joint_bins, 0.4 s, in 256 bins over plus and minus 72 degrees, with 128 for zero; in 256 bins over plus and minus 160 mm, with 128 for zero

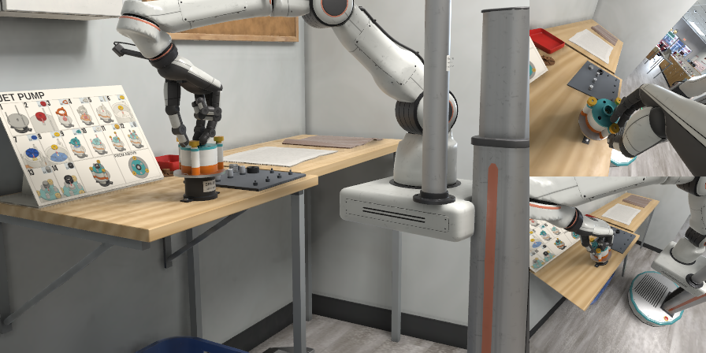R joints -62 39 61 -80 149 88, 398 451 1006, 1 -2 -100, 2 -100 2, 26, tips 21 43 177, 34 90 178, 9 90 178, -14 58 93, -31 56 84. Torso joints 462. Base. Camera -777 1357 1174, 71 -68 -18, -70 -72 -2

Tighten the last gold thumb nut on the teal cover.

124 117 140 132 107 122 47 128 128 128 128 128 128 128 128 128 128 128 129 128 128 128 128 128 128 128
